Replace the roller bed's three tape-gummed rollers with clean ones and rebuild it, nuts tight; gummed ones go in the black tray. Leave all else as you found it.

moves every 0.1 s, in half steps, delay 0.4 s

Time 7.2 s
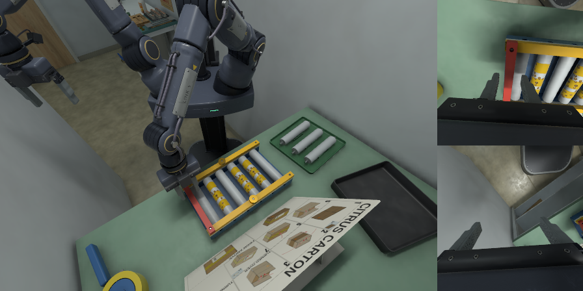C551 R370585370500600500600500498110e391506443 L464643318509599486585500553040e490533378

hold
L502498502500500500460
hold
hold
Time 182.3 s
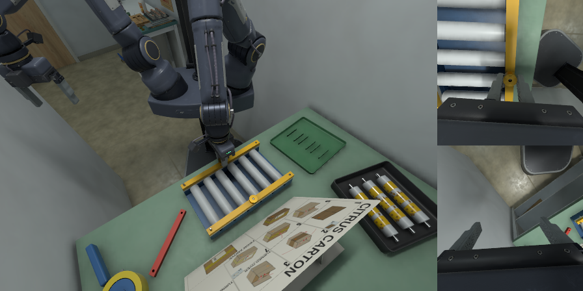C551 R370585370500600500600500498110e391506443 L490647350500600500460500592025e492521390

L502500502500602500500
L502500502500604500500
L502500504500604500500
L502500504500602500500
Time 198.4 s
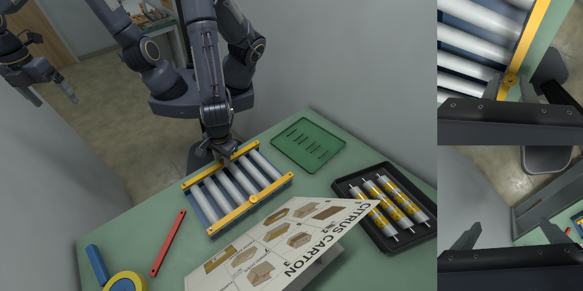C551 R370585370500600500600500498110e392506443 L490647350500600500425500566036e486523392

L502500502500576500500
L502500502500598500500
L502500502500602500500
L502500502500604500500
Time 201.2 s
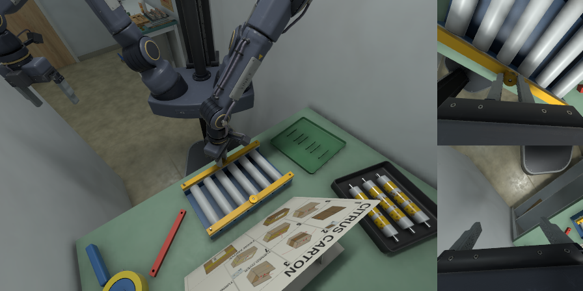C551 R370585370500600500600500498110e392506443 L490648350500600500443500418025e535530375

L504500502500526500500
hold
hold
L502498502500500500500
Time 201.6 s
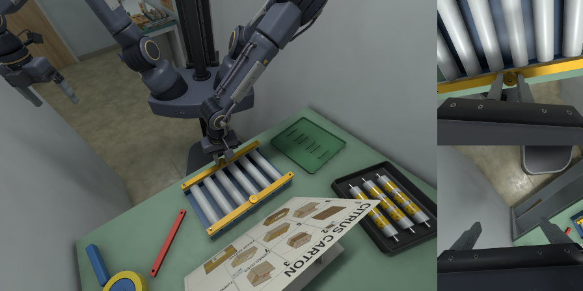C551 R370585370500600500600500498110e391506443 L490648350500600500404500473025e541534373

hold
hold
hold
L502498502500500500500
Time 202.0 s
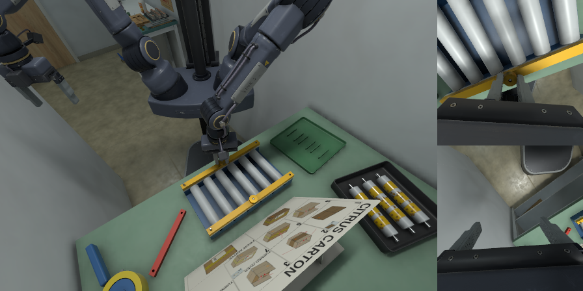C551 R370585370500600500600500498110e391506443 L490648350500600500400500495025e542535373

hold
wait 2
L502498502500498500511
hold
hold
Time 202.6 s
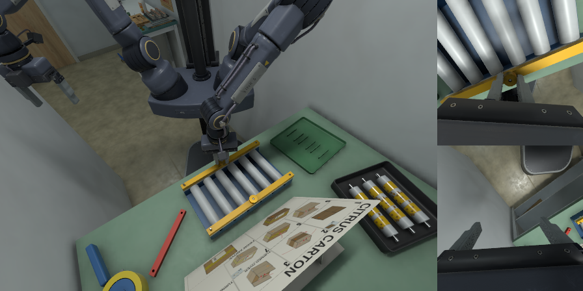C551 R370585370500600500600500498110e391506443 L490648350500600500400500496025e542535373

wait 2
L500500502
L500500502500494500500
L500500502500458500500
L502500500498418500500
L502500500498400500500
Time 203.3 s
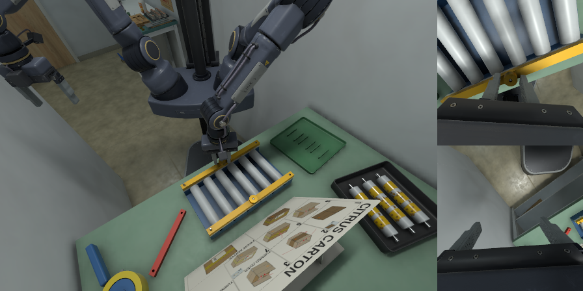C551 R370585370500600500600500498110e392506443 L490648350500600500400500495036e542535373

L502498502500398500500
L500498504500398500500
L500498502500396500500
L502498502500396500500
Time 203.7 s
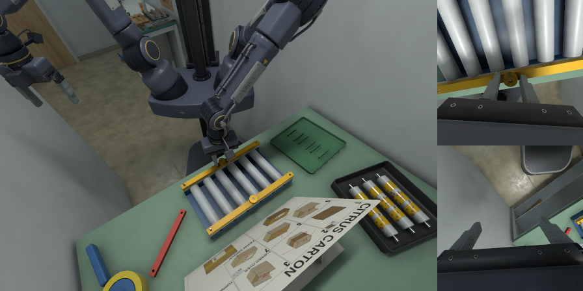C551 R370585370500600500600500498110e391506443 L490648350500600500407500464036e540533374

L502500500500396500500
L500500502500396500500
L500498502500396500500
L500498502500398500500
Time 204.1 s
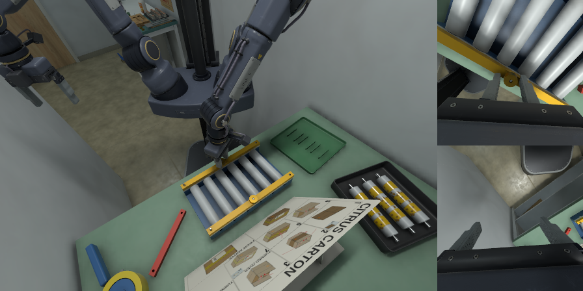C551 R370585370500600500600500498110e391506443 L490648350500600500459500409036e533529376

L502498502500398500500
L502500502500398500500
L502500502500396500500
L500498502500398500500
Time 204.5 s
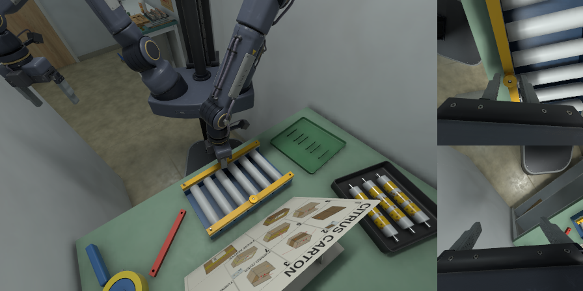C551 R370585370500600500600500498110e391506443 L490648350500600500527500404036e526525378

L500498502500396500500
L502500502500398500500
L502500502500398500500
L500498502500398500500
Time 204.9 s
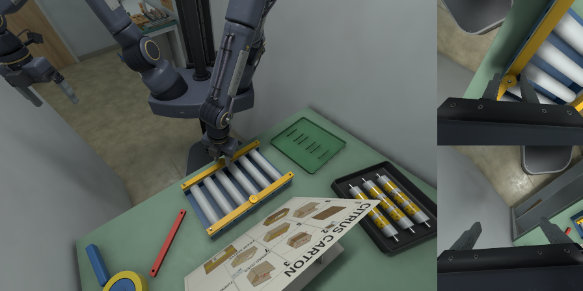C551 R370585370500600500600500498110e391506443 L491648350500600500591500459036e518523381

L500498502500400500500
L502498502500400500500
L502498502498396500500
L502500502498400500500
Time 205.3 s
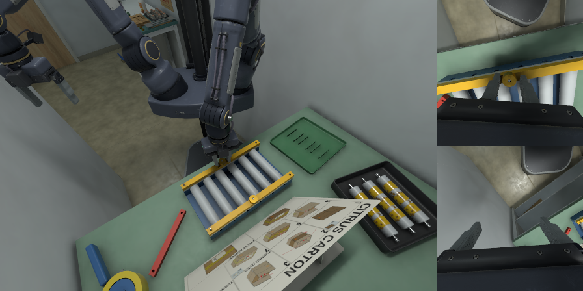C551 R370585370500600500600500498110e392506443 L490648350500600500593500537036e509521384

L502500502500400500500e466504509
L502500502500396500500
L502498502500400500500
L500498502500400500500
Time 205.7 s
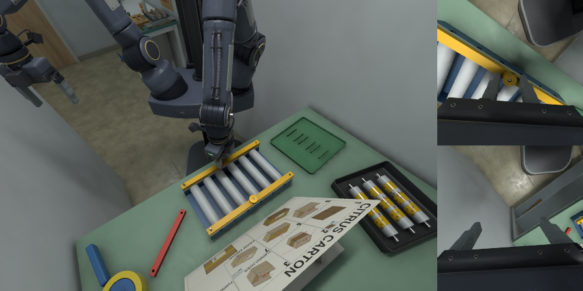C551 R370585370500600500600500498110e391506443 L490648350500600500540500592036e500521387

L500500502500404500500
L502500500500438500500
hold
L502498502
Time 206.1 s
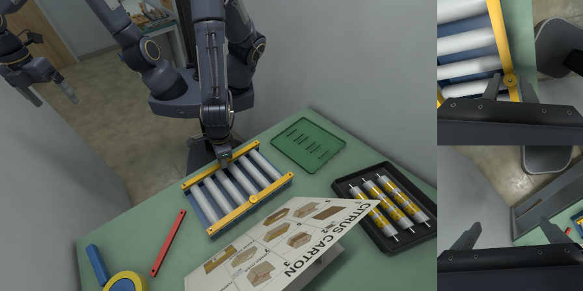C551 R370585370500600500600500498110e391506443 L491648350500600500473500596036e492522390

hold
L502498502500500500464
hold
hold
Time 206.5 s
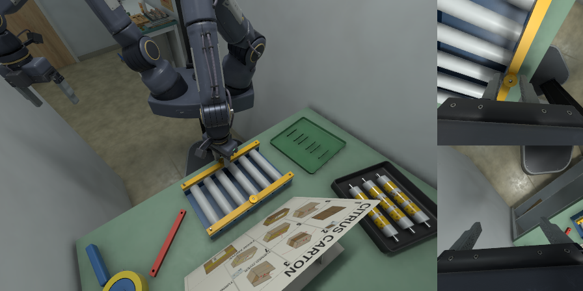C551 R370585370500600500600500498110e391506443 L490648350500600500425500566036e486523392

L502500502
hold
hold
L502500502498504500500
L502500502498540500500
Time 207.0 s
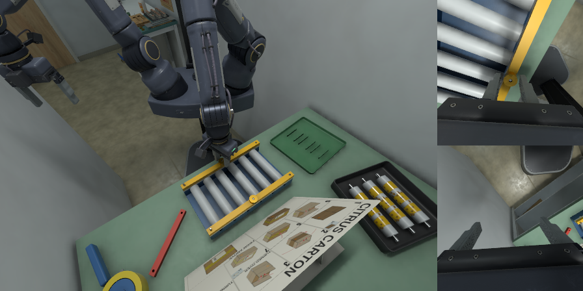C551 R370585370500600500600500498110e391506443 L490648350500600500425500566027e486523392

L502500502500580500500
L502500502500600500500
L502500502500604500500
L502500502500604500500
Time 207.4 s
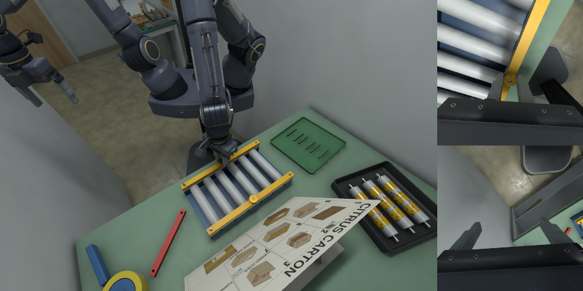C551 R370585370500600500600500498110e391506443 L490648350500600500426500567024e486523392

L502500502500604500500
L502500502500602500500
L502500504500602500500
L502500504502602500500
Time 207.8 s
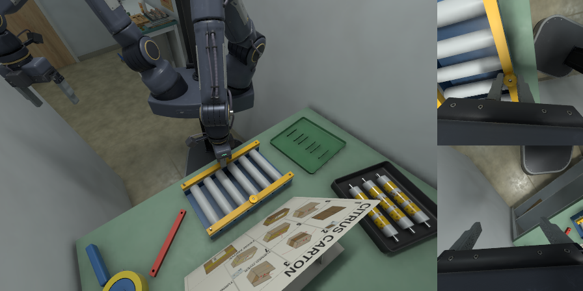C551 R370585370500600500600500498110e391506443 L490648350500600500485500599024e494521389

L502500504502606500500
L504500504502602500500
L504500504502604500500
L504500504502604500500e549508482
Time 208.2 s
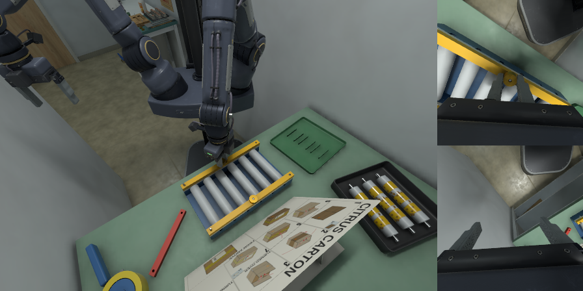C551 R370585370500600500600500498110e391506443 L490648350500600499560500580024e502521386

L504500504500604500500
L504500504500602500500
L504498504502604500500
L504498504502604500500
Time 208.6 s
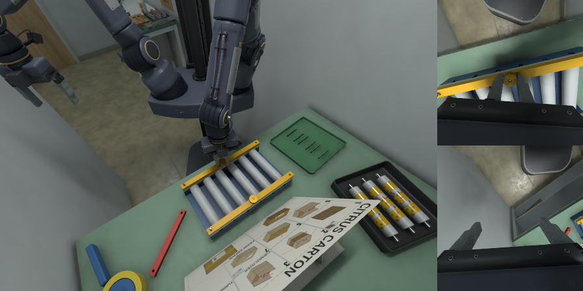C551 R370585370500600500600500498110e391506443 L490648350500600500599500512024e512521383

L504498504500602500500
L506498504500578500500
L506498504500552498500
L506498504500536498500
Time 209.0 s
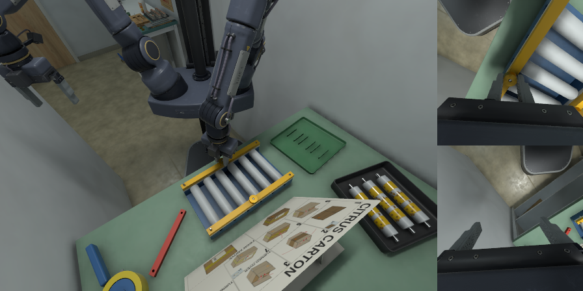C551 R370585370500600500600500498110e392506443 L490648350500600500579500438024e521523380

L506498504500534498500
L506498504500534498500
L506498504500536498500
L506498504500534498500
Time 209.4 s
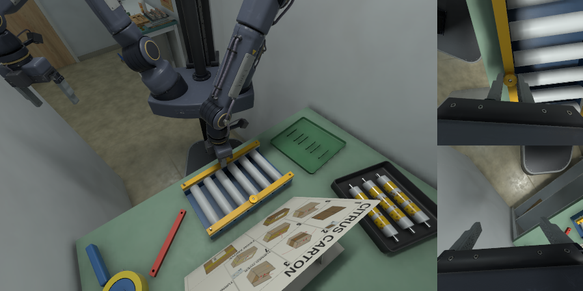C551 R370585370500600500600500498110e392506443 L490648350499600500533500406024e527526378

L506498504500534500500
L506498504500534500500
L504498504500534498500
L504498504500536498500
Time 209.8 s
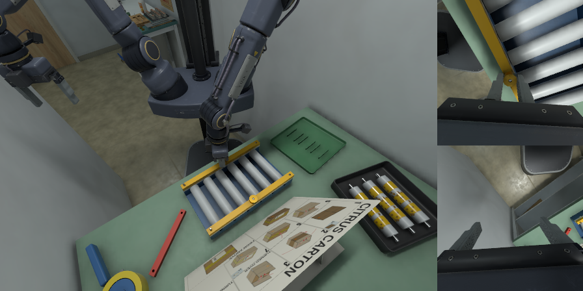C551 R370585370500600500600500498110e392506443 L490648350500600500502500400024e530527377

L504498504502536498500
L504498504502526498500
L504498504500516500500
L504498504500512500500
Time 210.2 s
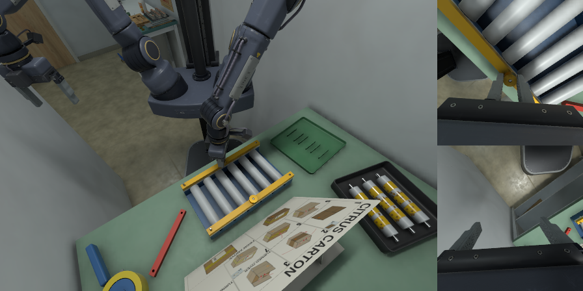C551 R370585370500600500600500498110e392506443 L490648350499600500476499403024e532528376

L504498504500512500500
L504498504500512498500
L504498504500512498500
L504498504500514500500
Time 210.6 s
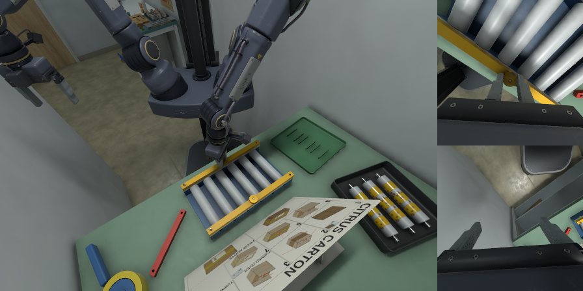C551 R370585370500600500600500498110e392506443 L490648350500600500457500410024e534529376

L504498504502514500500
L502498502500500500500
hold
hold
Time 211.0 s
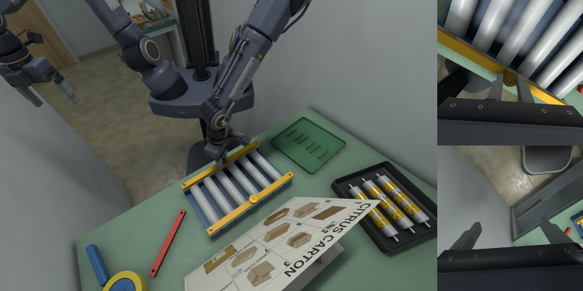C551 R370585370500600500600500498110e392506443 L490648350500600500450500413024e534530375

hold
hold
L502498502500498500516
hold
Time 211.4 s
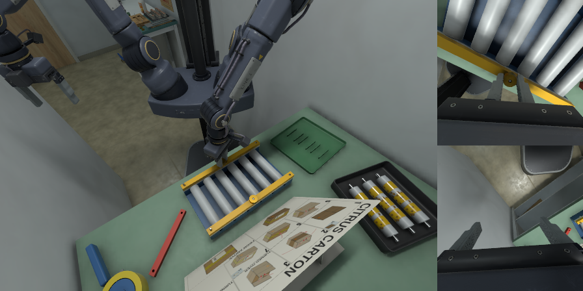C551 R370585370500600500600500498110e392506443 L490648350500600500446500416024e535530375

hold
L500500502
L500500502
L500486502
L500468502
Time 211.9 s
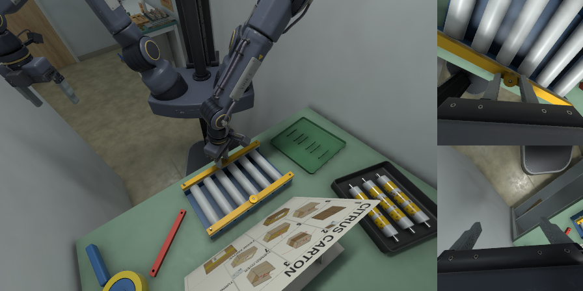C551 R370585370500600500600500498110e392506443 L490648350500600500446500416040e535530375

L498452500500496500500
L496446494500492500500
L485446482500482502500
L473450469502468504500
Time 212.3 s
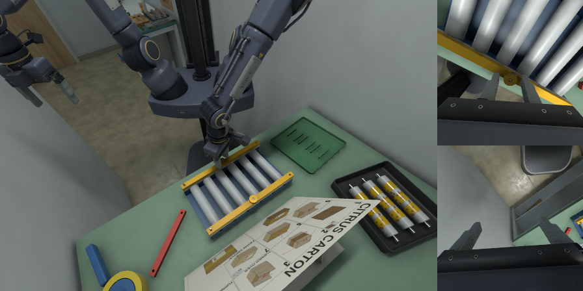C551 R370585370500600500600500498110e391506443 L490647350500600500447500415040e535529376

L463458455502454504500
L454468445502444506500
L448478438500436506500
L444486432500430506500
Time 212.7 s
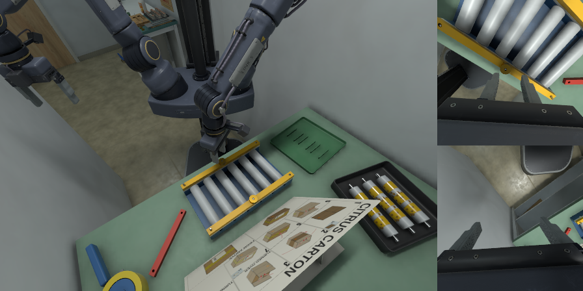C551 R370585370500600500600500498110e392506443 L488635347499600500456499410040e537524381

L442492430500430508500
L444496430498430508500
L442502426496428506500
L442506428494428506500
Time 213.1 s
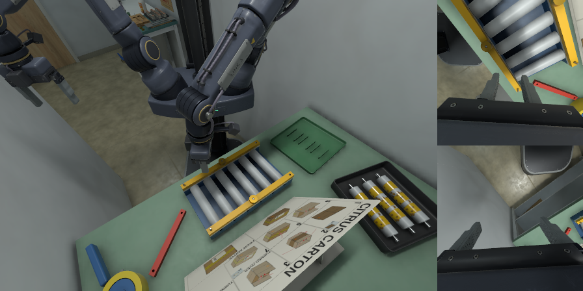C551 R370585370500600500600500498110e391506443 L477628333495600499500499400040e530526378

L444516428494430506500
L452524433494436506500
L456538439494440504500
L464546451494452502500
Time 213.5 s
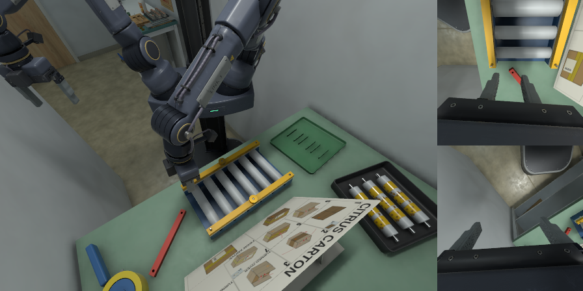C551 R370585370500600500600500498110e392506443 L464628317492599495552500415040e518532372

L473556463494462502500
L483562475496474502500
L492556486498486502500
L498548494498492500500
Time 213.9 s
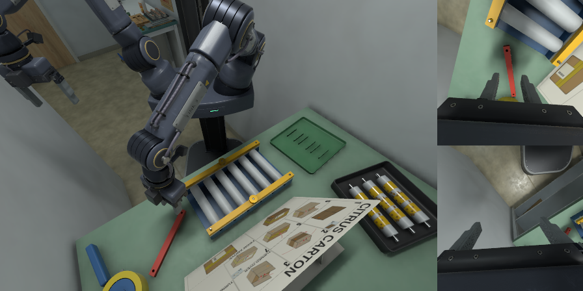C551 R370585370500600500600500498110e392506443 L454634304492599488583500444040e503542367

L500528498
hold
L502500502
hold
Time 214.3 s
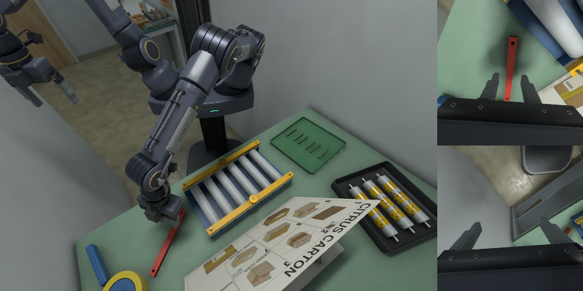C551 R370585370500600500600500498110e392506443 L449648297494599485593500464040e494553364

hold
L502510504
L504530504500502502500
L506544504
L504542502
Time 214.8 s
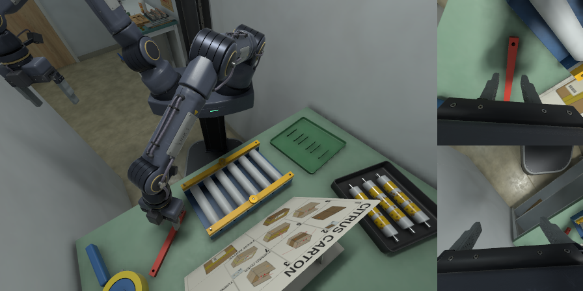C551 R370585370500600500600500498110e392506443 L449650297495599484593499464040e493556363

L502536502
L502528502
L502516502
hold
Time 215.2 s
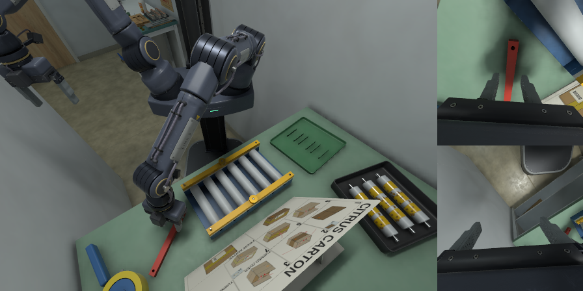C551 R370585370500600500600500498110e392506443 L449655298494599484593500464040e493559362

hold
L502498502498500500460
hold
hold
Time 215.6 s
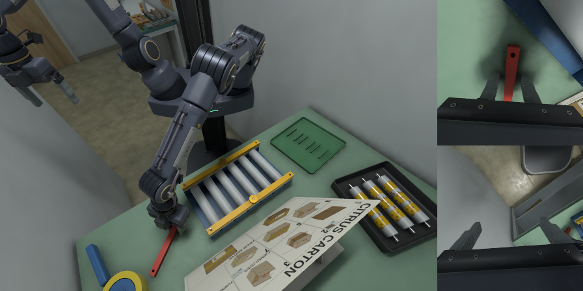C551 R370585370500600500600500498110e392506443 L450663298494599484593500464040e492563361

hold
hold
hold
hold
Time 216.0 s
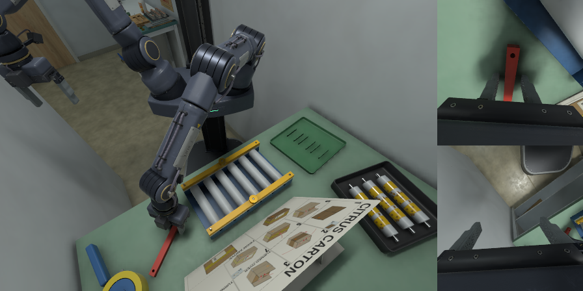C551 R370585370500600500600500498110e392506443 L450663298494598484593500464040e492563361

L502486502
L502466502
L500450502
L500444502
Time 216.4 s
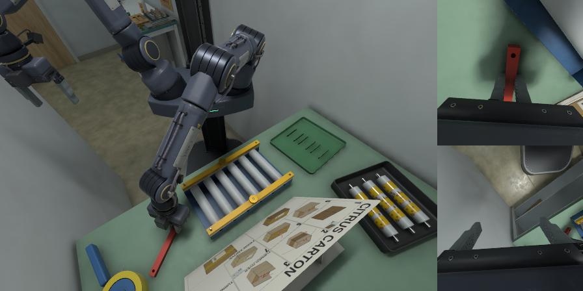C551 R370585370500600500600500498110e392506443 L450663298494598483593500464017e492563361

L502442502
L502440502
L502442502
L502442502
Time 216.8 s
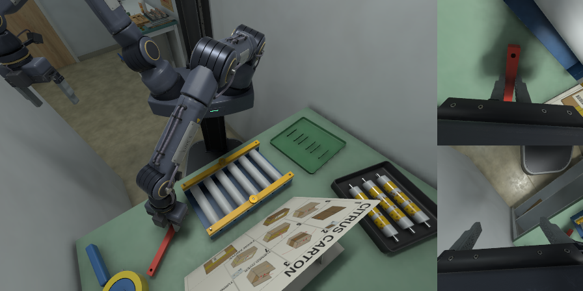C551 R370585370500600500600500498110e392506443 L450657298494598483593500464017e493559362

L510450514500484500500
L523460531500460500500
L533476545500442500500e503448530
L540486555500430500500
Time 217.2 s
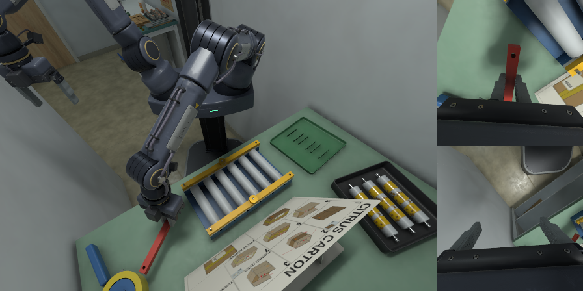C551 R370585370500600500600500498110e392506443 L450644298494598483593500464017e494551364

L542496557500428500500
L542502557500428500500
L536510549500438500500
L527518537500452500500
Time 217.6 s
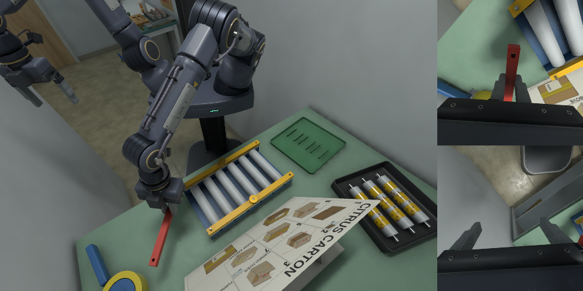C551 R370585370500600500600500498110e392506443 L454636303498598482599500490017e495541370

L519524523500470500500
L508528512500488500500
L502520506
L502508502500500500500
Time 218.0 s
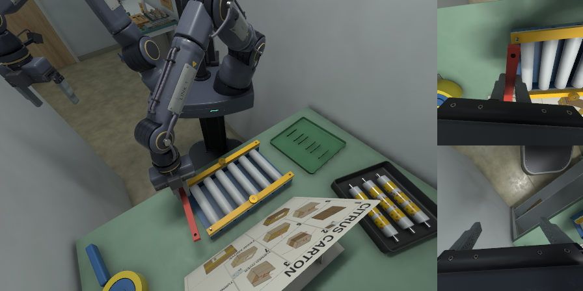C551 R370585370500600500600500498110e391506443 L461636314507598483593500536017e492532378

hold
hold
hold
L500500502
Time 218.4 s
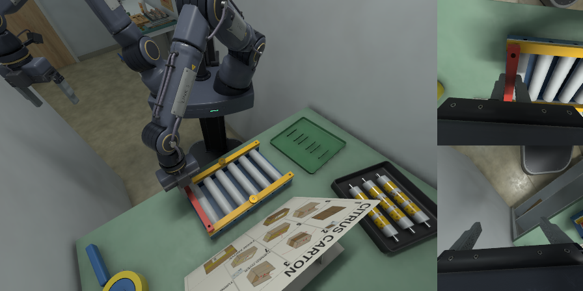C551 R370585370500600500600500498110e391506443 L464642318510598485585500553017e490534378

L500506502
L502508504
L504508504500498502500
L502510504
L502510502500500500500
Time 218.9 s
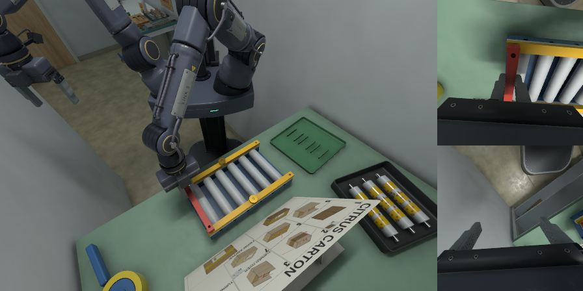C551 R370585370500600500600500498110e392506443 L464643318510598485585500553017e490534378

L502510502
L502510502
hold
hold
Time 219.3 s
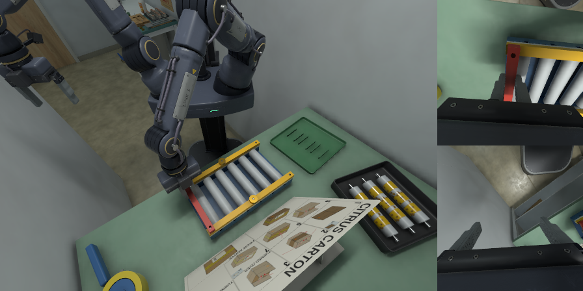C551 R370585370500600500600500498110e392506443 L464645318509599485584500554017e489535377

L502498502
hold
L502498502500500500533
hold
